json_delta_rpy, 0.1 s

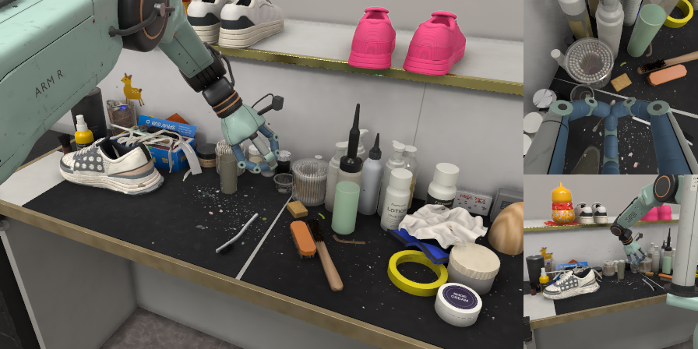R 456 503 90, 49 -27 -83, -76 -60 -26, 0, tips 0 -10 132, 7 4 132, -4 3 133. Camera 164 -267 548, 29 82 -50, 95 -33 1

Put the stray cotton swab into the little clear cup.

{"arm": {"position": {"x": 3.7, "y": 2.8, "z": 1.3}, "rotation": {"roll": -2.6, "pitch": -0.9, "yaw": 3.7}}}
